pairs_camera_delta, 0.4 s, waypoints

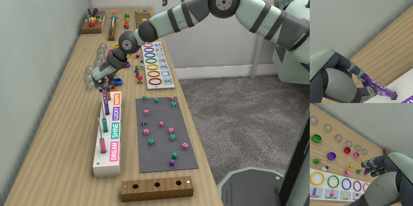R 86 -436 1167, 1 84 54, -89 -24 39, 81, tips 13 -10 103, 18 89 104, 3 90 105, -11 90 102. L -177 -48 913, -1 76 65, 98 -11 15, 7, tips 13 -25 105, 13 -51 106, 5 -38 54, -8 -35 49. Base. Camera 600, -1 -84 -54

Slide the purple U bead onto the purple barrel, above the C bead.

R: position x=+0 y=+0 z=+0 rotation rx=+0.1 ry=+0.0 rz=+0.0 | L: position x=+0 y=+0 z=+0 grip=+9 thumb thumb_x=+0 thumb_y=+8 thumb_z=+0 index index_x=-1 index_y=-9 index_z=+0 middle middle_x=+0 middle_y=+0 middle_z=+2 ring ring_x=+0 ring_y=+0 ring_z=+3 | base forward=+0 left=+0 turn_left=+0.0
